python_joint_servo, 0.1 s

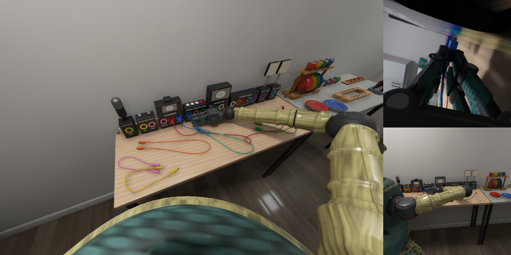R joints 88 40 69 95 12 -54 -27, 706 39 900, -28 96 -2, 1 -2 -100, 10. Torso joints 565. Base. Head 5 46. Camera 130 5 1415, 70 6 -72, 8 -100 0
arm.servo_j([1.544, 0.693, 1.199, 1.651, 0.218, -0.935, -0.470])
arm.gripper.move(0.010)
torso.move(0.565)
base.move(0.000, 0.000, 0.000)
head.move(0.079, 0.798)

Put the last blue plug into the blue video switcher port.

arm.servo_j([1.541, 0.682, 1.204, 1.632, 0.224, -0.933, -0.472])
arm.gripper.move(0.000)
